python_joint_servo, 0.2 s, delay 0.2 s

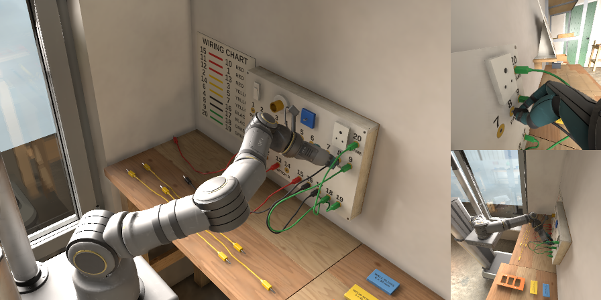R joints 46 67 82 88 -128 82 157, 663 -86 266, 79 -2 -62, -2 -100 0, 0, tips 12 30 104, 13 48 106, 5 38 52. Torso joints 573. Base. Camera -183 -690 993, 52 64 -57, 78 -63 0
arm.servo_j([0.799, 1.174, 1.437, 1.537, -2.230, 1.435, 2.745])
arm.gripper.move(0.000)
arm.move_thumb(0.012, 0.030, 0.104)
arm.move_index(0.013, 0.048, 0.106)
arm.move_middle(0.005, 0.038, 0.052)
torso.move(0.573)
base.move(0.000, 0.000, 0.000)

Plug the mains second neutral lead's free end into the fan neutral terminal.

arm.servo_j([0.757, 1.188, 1.420, 1.474, -2.237, 1.416, 2.728])
arm.move_thumb(0.016, 0.059, 0.090)
arm.move_index(0.020, 0.016, 0.089)
arm.move_middle(0.005, 0.038, 0.053)
